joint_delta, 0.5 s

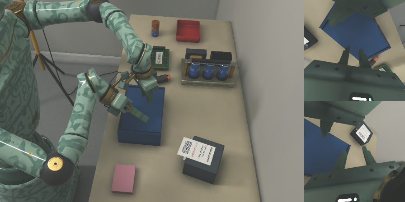R joints 85 20 -78 111 68 -130 78, 584 -70 147, 81 -15 -57, 35 -65 67, 48. L joints 110 8 -96 68 127 -108 -51, 591 36 140, 12 7 -99, -57 82 -1, 28. Torso joints 267. Base. Camera 645 -707 951, -3 66 -75, 100 8 3

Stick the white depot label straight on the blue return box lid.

R556486421260380758037500 L463510596483383505134500 B500500500
